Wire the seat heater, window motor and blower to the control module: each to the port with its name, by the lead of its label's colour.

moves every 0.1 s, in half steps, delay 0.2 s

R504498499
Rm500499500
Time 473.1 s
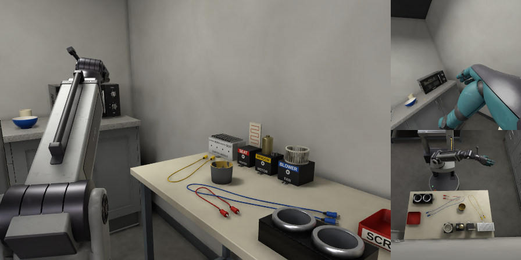C512 R401504531431538561553470579093t515490622i521603619m504605623r487605619l472601598e427509457

Ri498500500m500485501r500493502l500498501
Ri496500500m500461494r500464501l501481507
Ri495500500m501442477r501442485l504457503
Rm502448466r503438464l509439482
Rm502469470r504460461l509451468
Ri499500500r503483471
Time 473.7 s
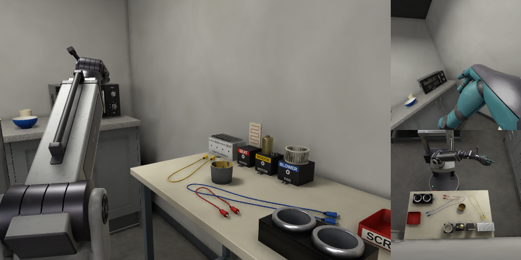C512 R402504531431538561553470579075t515490622i517603619m505557612r487559616l474572605e427509457

Rm501497493r501496487l503492483
Rl502498494
R503496501r500499498
R503484501r500499498l501500498e498484501
R503468498l501500499e497470499
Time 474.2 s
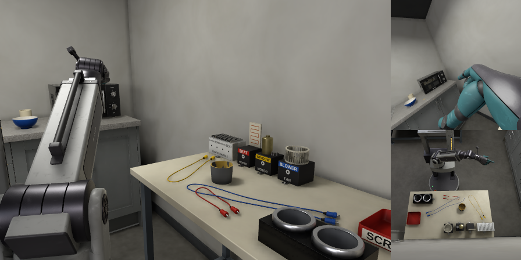C512 R402504531431538561553470579065t515490622i516603619m506537587r491532579l481533572e427509457

R503454498r500500499e500456500
R504446499e499450503
R504448499e498450501
R504456499e498458501
R503460501e498460501
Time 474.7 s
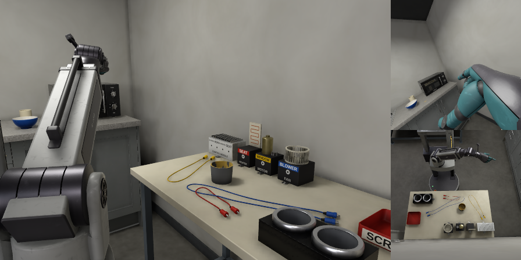C512 R402492531431538561553470579065t515490622i516603619m506537587r491531578l482532571e427497457

R503456501e497458502
R504454499e498456501
R504456499e498458501
R504460499e498462501
R503470498e499470498
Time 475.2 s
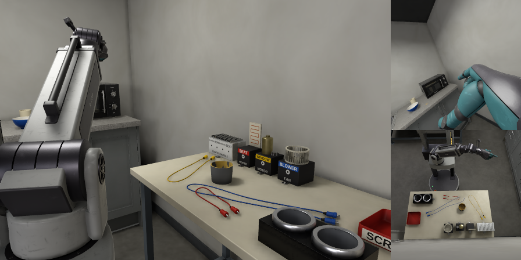C512 R402482531431538561553470579065t515490622i516603619m506537587r491531578l482532571e427488457

R503484498e497484499
hold
hold
hold
hold
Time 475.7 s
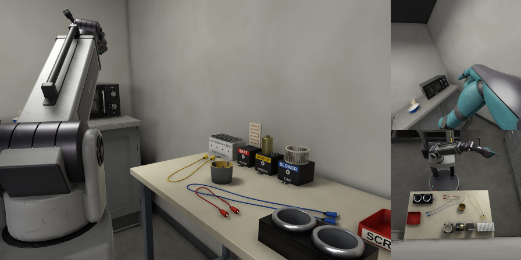C512 R401477531431538561553470579065t515490622i516603619m506537587r491531578l482532571e427482457

R522514511497508499500t500501500i500499500
R545532522493516497500t500505500i500496501
R563550532492522496500t500508500i500493502
R574560534489526495500t500510500i499491503
R582564531488528496500t500510499i499491502
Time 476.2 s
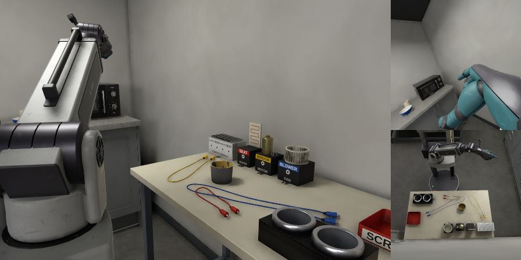C512 R409484536437542566560472575058t515494622i516600620m506537587r491531578l482532571e429485459

R586564526488530496500t500510494i499490495
R588564522487532495500t500511488i500489489
R589564519487532495500t500510487i501489484
R590566513488530496500t501510490i502490488
R592566507487530499500t501509493i502490493
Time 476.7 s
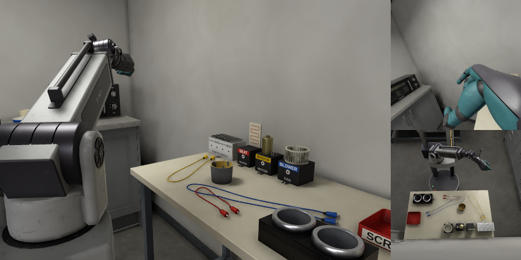C512 R430500542456551574575476561035t515510614i515584615m506537587r491531578l482532571e434493463

R593566501487530499500t502510495i502490498
R593564497486530497500t502510497i501494500
R592564492486530500500t500504499i500495500
R591564488486530500500t500504500i500496500
R592564482487530502500t500502500
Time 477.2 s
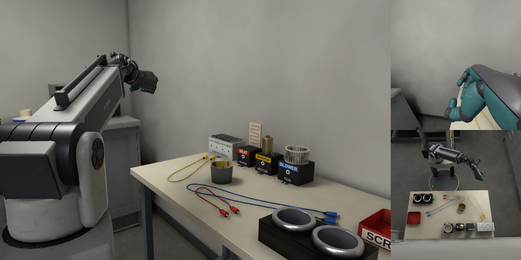C512 R456519543478561577590482540013t518525604i517570606m507537587r491531578l482532571e443504468

R591564476487530502500
R590562472487530502500t500500499i500497499r500500499
R589562470487530502500t500505498i501493497m500499497r500499496l501499497
R586564467488528504500t500501500i500501500m499500500r500500499l501500500
R587564461488528504500m500500501
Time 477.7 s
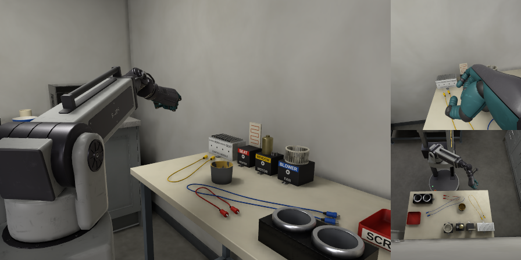C512 R480537537497569572598487517008t517528604i518565604m507536586r491531578l482532570e452513469

R584562456488528504500
R583562455489528505500r500500501
R580562450487530506500
R577564446487530506500
R575562443489528505500
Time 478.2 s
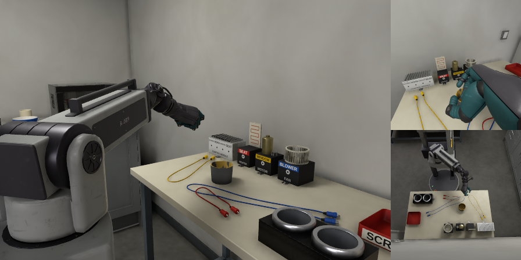C512 R502554525511576564599492493009t517528604i518568605m507536587r492531578l482532570e463523468

R572562443490528507500
R570564439488528508500
R569564442488530508500
R576564459490530510500
R582564477491528508500
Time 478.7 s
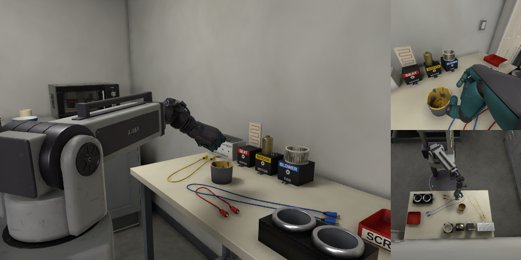C512 R520570511520582554596496471009t517528604i518568605m507536587r492531578l482532571e472531465

R571554487493524507500
R552540491495518506500
R528520495496510505500
hold
hold
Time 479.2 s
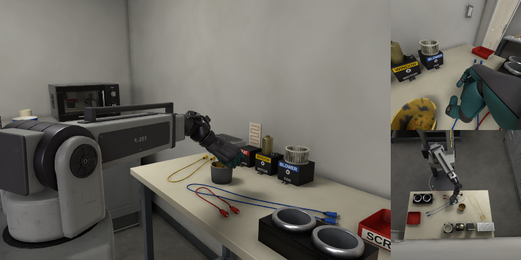C512 R537584505524586544587500451009t517528604i518568605m507536587r492531578l482532571e488540471

hold
R502500499
hold
R503500498
hold
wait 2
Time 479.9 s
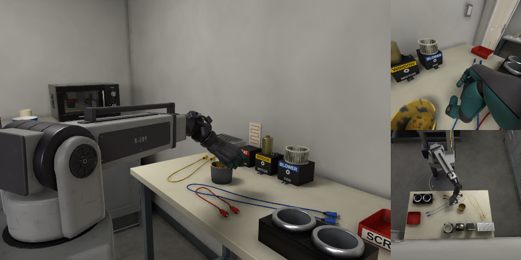C512 R537584505524587544587500451009t517528604i518568605m507536587r492531578l482532571e488540471

B501502500
B502509500
B505519500
B507529500
B510538500
B512547500
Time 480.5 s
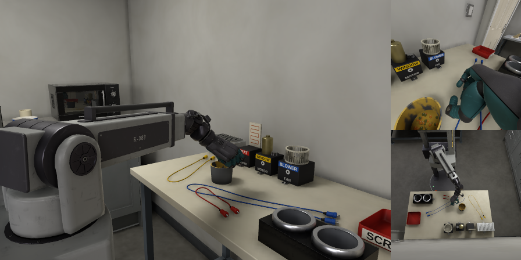C512 R535584512524587544587501451009t517528604i518568605m507536587r492531578l482532571e485540479

B514554500
B515559499
B516563499
B516566500
R503500500 B516567500
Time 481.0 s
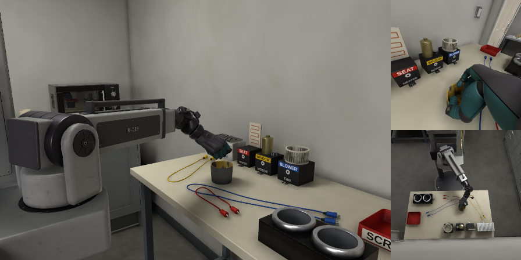C512 R525584540524587544587500451009t517528604i518568605m507536587r492531578l482532571e475540507

B517566500
B517564499
B515560499
B513555500
B512547500
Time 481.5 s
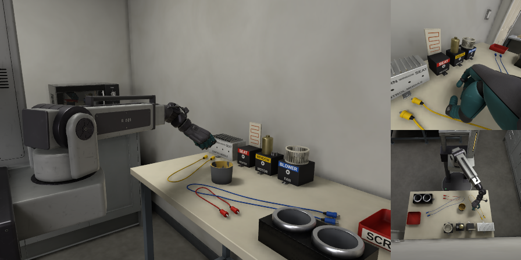C512 R513584574524587544587500451009t517528604i518568605m507536587r492531578l482532571e464540540

B510540500
B508531500
B506521500
B503510500
hold
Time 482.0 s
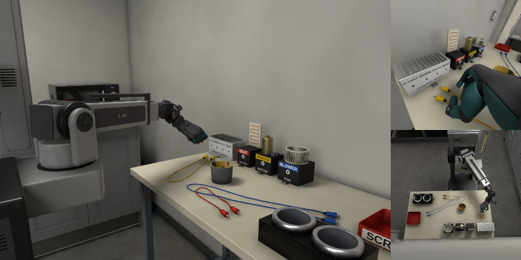C512 R506584593524587543587500451009t517528604i518568605m507536587r492531578l482532571e457540559

hold
hold
hold
R511516505
R521532510500498500500
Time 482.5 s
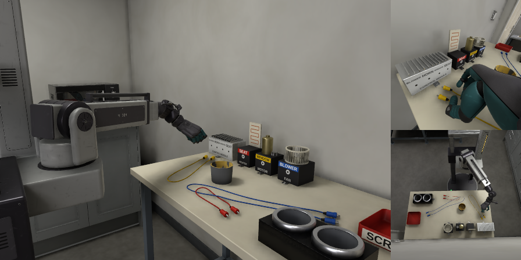C512 R506584593524587544587500451009t517528604i518568605m507536587r492531578l482532571e457540560

R529548517500496500500
R533558519500494500500
R535564519500494500500
R531564517500494500500
R522556511
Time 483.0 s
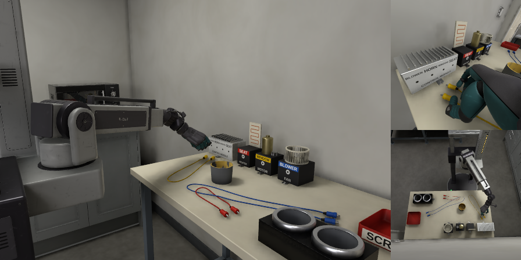C512 R513597598523587544589500454009t517528604i518568605m507536587r492531578l482532571e463551564

R513544505
R506528501
R502514499
hold
hold
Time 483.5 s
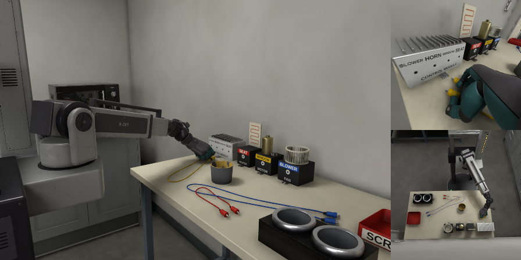C512 R516607599522587545590500455009t517528604i518568605m507536587r492531578l482532571e466559565

R503500500
hold
R502502499
R502510499
R502518499
R502516499
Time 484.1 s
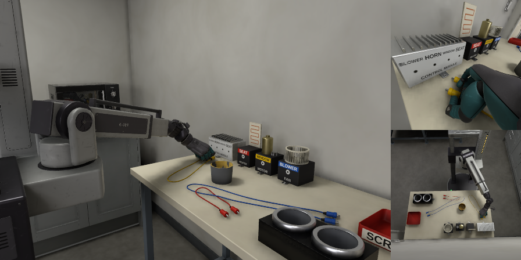C512 R516608599522587545589500455009t517528604i518568605m507536587r492531578l482532571e466560566

R503510500i499501501
R504504499
Ri499502502
R503504500
hold
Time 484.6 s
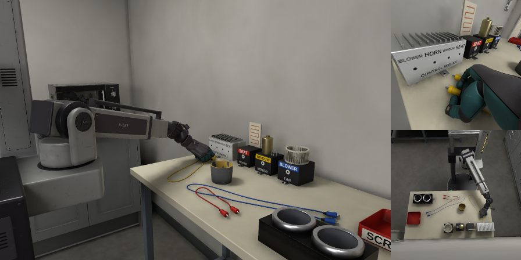C512 R515609600523587545590500456008t518528604i518566604m507536587r492531578l482532571e466561566

hold
R504502499i499503502
hold
Ri499503502
hold
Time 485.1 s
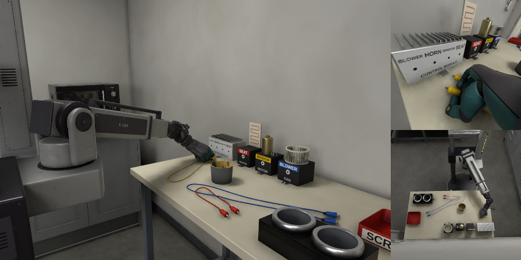C512 R516609600523587545590500455008t518528604i518566605m507536587r492531578l482532571e466561566

Ri499503502
Rt500502500i500500501
Rt500505500i501496500
R503504500
Rt500504500i500495500
Ri500495499
Ri500495499
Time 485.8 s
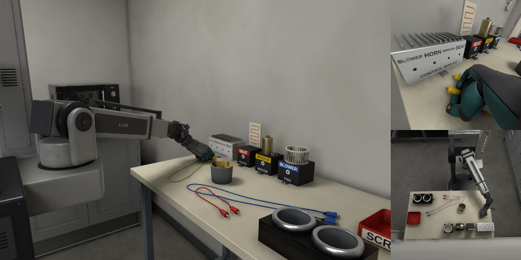C512 R516609600522587545589500455002t518532604i519563605m507536587r492531578l482532571e466561566

Rt499500500i500499500
Rt500500499i501498499m500500498r500500498l500500499
Rt500504498i501495497m500498496r500499496l501499497
Rt500506497i501493496m500498496l502499496
R502502499t500503499i501496498m500498496r500499496
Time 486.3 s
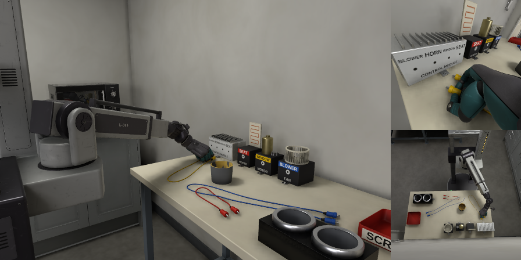C512 R516609600522587545590500455000t518533603i519560604m507536586r492531578l482532570e466561566

Rm500498496r500499496l502500496
R503504498i501496498m500498496r500499496l501499496
Rt499503499i500495498m500499496r500499496l501499496
Rt499504498i500494497m500499496r500499496l501499496
Rt499505498i501493497m500499496r500499496l501500497
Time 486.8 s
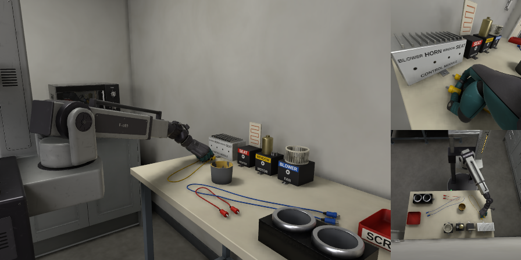C512 R516609600522587545590500455000t519535603i519559604m507533580r492530572l483531564e466561566

Ri502492496m500499496r500499496l501500497
Rt500506497m500499496r500499496
Rm500500496r500500496l500501498
R503502500m500500497
Rm500500497r500500497l500501499
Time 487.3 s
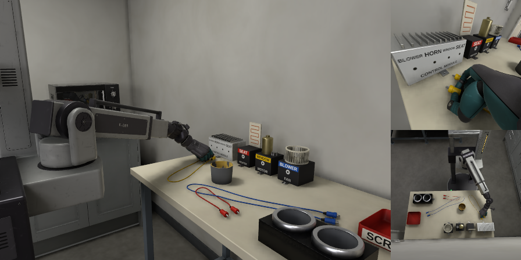C512 R515609600522587545590500455000t519535603i520559604m507532574r492528567l484530559e466561566

R504500499t500507496i501491495m500501498r500500497
R503490498i501490494
R503474498t500506496i501491495
R502450496501504502500t499503498i500494497m500500499
R506430491501508502500t499502499i500495498
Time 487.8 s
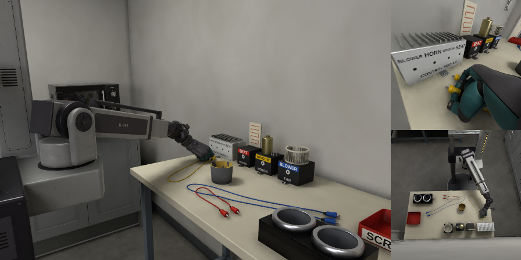C512 R516608599522587545589500455000t519536604i520559604m507533570r492528564l483531557e466559565

R512418479501512504500m500500501r499501499
R520416462501516504500t500502498i501494497m500500501
R529434441501516504500t500503497i501493496
R540460421501516504500t500505497i501492495
R545480410501518504500t500505497i501491495m500500499
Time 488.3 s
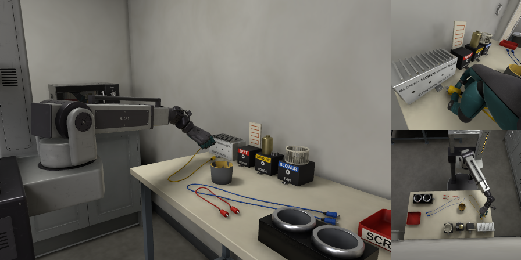C512 R518588593524587543585503447000t518535604i519560605m507533571r492529564l483531557e469542561

R547490406501518504500t501506496i502490494
R546496405501518504500t501507496
R546500405501518504500t501506497i502491495r500500498
R545502407501516504500t500507496i502491494
R547500406502516503500t500506496i502491495
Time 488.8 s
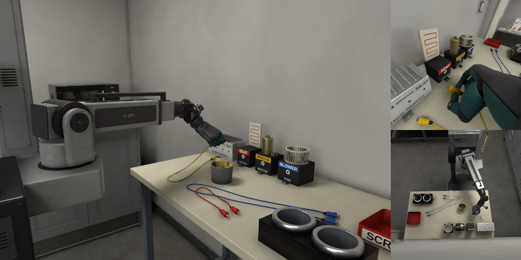C512 R529584571526588540576507435000t518535604i519559604m507533570r492529564l483531557e476538548

R547500406502518503500t500505497i501492496
R547502406501518504500t500506496i501491495
R547504406501518504500t500507496
R545508410501518504500i502490494
R536514426502514503500
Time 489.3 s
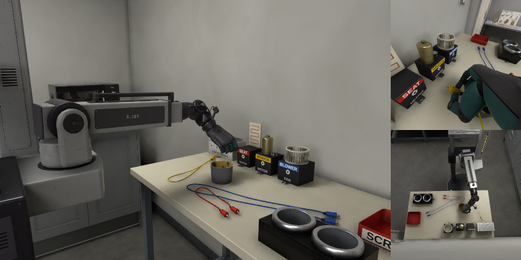C512 R542584544529588538563512424000t518536604i519559604m507533570r492529564l483531557e489537527

R527520444501512502500
R515518470t501506496i502491495
R508514487498504501500t500503498i501494497
Rt500502498i501495497
Rm500500501r500500499
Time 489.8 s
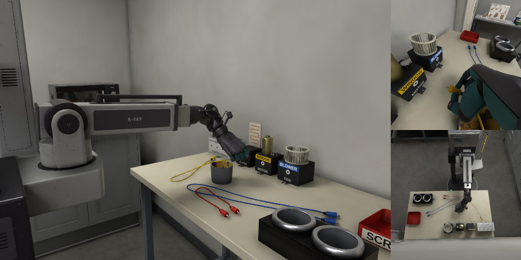C512 R549588529531588536555514418000t518536604i519559604m507533570r492529564l483531557e495540519

Rl501500501
hold
R504504502t500503498i501493496m500500501l501500502
R516514513t500505497i502492495
R530526525i502491495l500500501
R545536540m500500499
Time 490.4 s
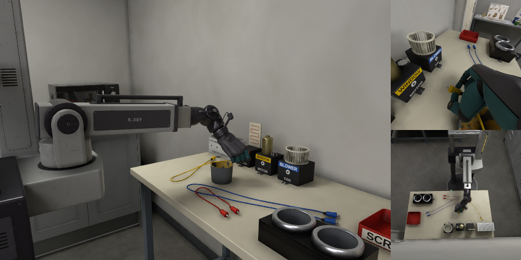C512 R549589529531588535555514417000t518535604i519560604m507533571r492529564l483531557e495540519

R553542548
R550536543t500506496i501491495l501500500
R543526533t501508495i502489493
R528514519t501510494i503488492
R516504509t500505497i501492496
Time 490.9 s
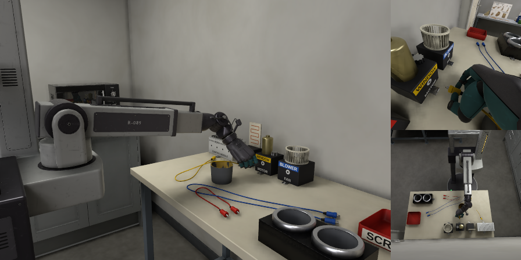C512 R561598539530589535555514417000t518536604i519559604m507532570r492529564l483531557e508548530

R507500503
hold
Ri502492495
hold
R503500500
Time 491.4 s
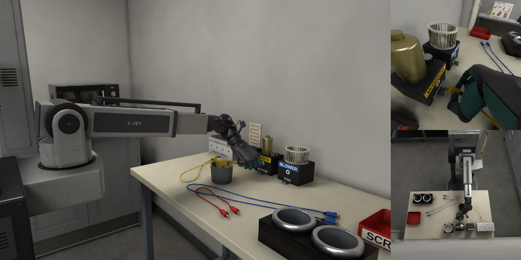C512 R564600541531588535555514417000t518536604i519559604m507532570r492529564l483531557e510549532

R515500507500502500500
R526500513500504500500
R526500513
R517500507
R511500505
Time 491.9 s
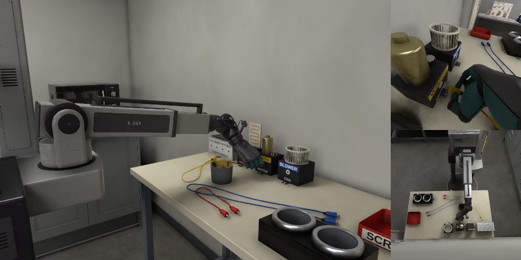C512 R567599543531588535553514417000t518536604i519559604m507532570r492529564l483531557e513549533

R508500504
R508500504
R508500504t501507495i501490494
Rt502509495i502489493
Rt502510494i502487492
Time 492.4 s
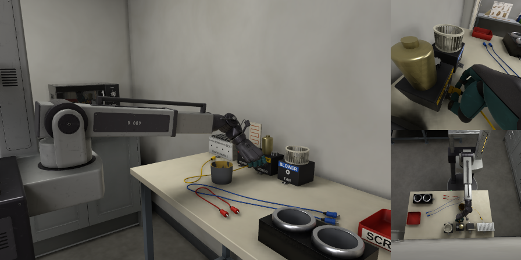C512 R570599544531588535553514416000t518536604i519559604m507532570r492529564l483531557e516549535

Rt502512493i502486491
Rt502514491i499485490
Rt503515490i500485489
Ri501485490
hold
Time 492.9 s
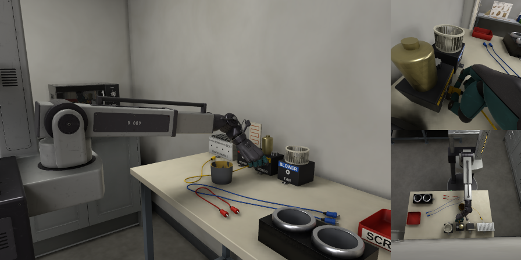C512 R570599545531588535553514416000t517536604i521558603m507532570r492529564l483531557e516549535

R505502504498504501500
R507502507497510502500
R510502508500510503500
R513504508500506503500
R517504510500504500500
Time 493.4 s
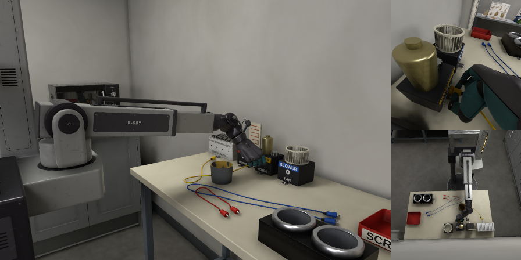C512 R570599545532589532549513414000t517536604i519558603m507532570r492529564l483531557e517549538

R518504512500504500500i503486491
R514504510
Rt504514491i504485490
R510504508
hold
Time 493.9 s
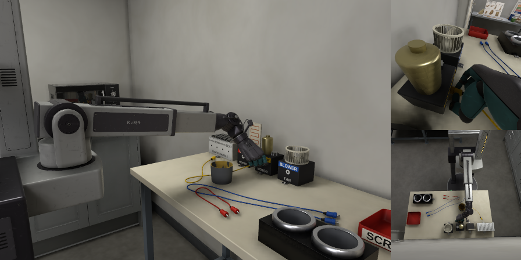C512 R572599546533589531546514412000t515536604i519559603m507532570r492529564l483531557e519549539

hold
R506502505498498501500
R501502502498494501500
R497500500500494500500
R493500497500494500500
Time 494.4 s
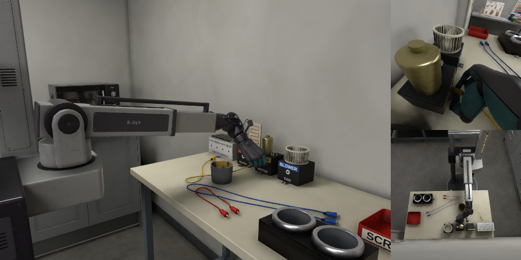C512 R572599546533589531547514413000t515536604i519558603m507532570r492529564l483531557e519549539

R495500496
hold
hold
Rt501510494i502490494
R499498498t500502499i500498499r500500499
Rt500499500i500501500r500500499
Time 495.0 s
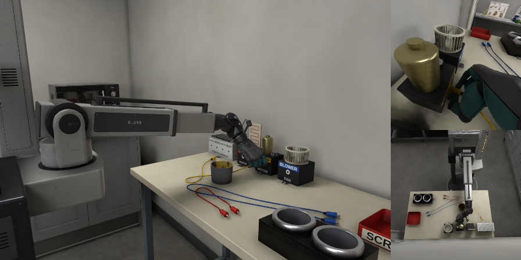C512 R571599545532589533550514414000t518536604i519558603m507532570r492529564l483531557e517549537

R499496498r499500500
Rt500499499r499500500
R500500500500498500500t500499499i500500499r499500500
Rt500496500i499503500r501500500
Rt500492501i499508501m500501507r500500503l500500505
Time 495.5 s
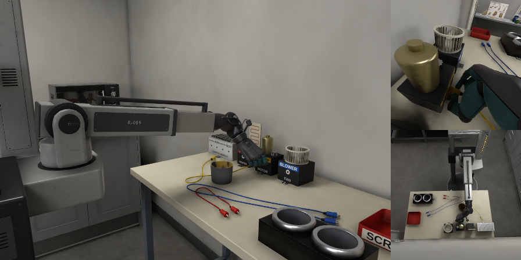C512 R571599545532589533550514414000t518534605i519560604m507532570r492529564l483531557e517549537

Rt500495500i499508502m500501506r500501506
R494486499i499504501m500502511l500501509
R485464496t500500499m499503509l500501505
R464452508499496498500m499503508r499502505
R440456532498488497500m500501505r499502505l500500502
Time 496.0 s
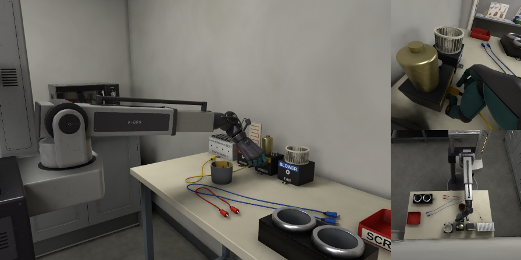C512 R569596545532589533551513415008t518528604i517568605m507534581r492530571l482531564e516546537

R423470554497482495500m500501503r499501503l500501502
R419482566498480494500r500501503l500501502
R420492570498480494500m500501502r500500502l500501502
R422498569498482494500l500501502
R420500570498482494500m500500501r500500501l500500504
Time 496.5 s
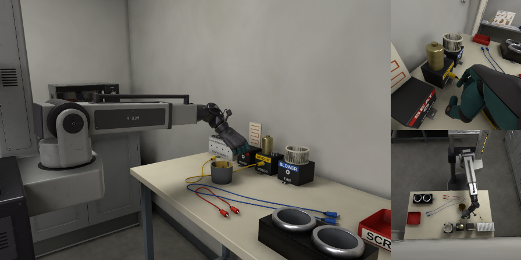C512 R549588559531588535563509423009t518528604i518568605m506536586r491532576l482532567e495541544

R420500570498480494500r500500501
R423500571498480494500l500500502
R423502571499482496500l500500501
R430508564499482496500
R444514549499484496500
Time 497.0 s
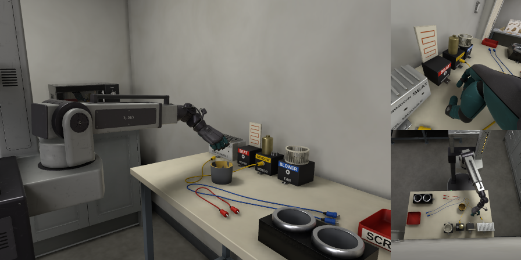C512 R528588578530587539576503435009t518528604i518568605m506536587r491532578l482532570e474543555

R464516532500490497500
R483512517500494500500
R495508506
hold
hold
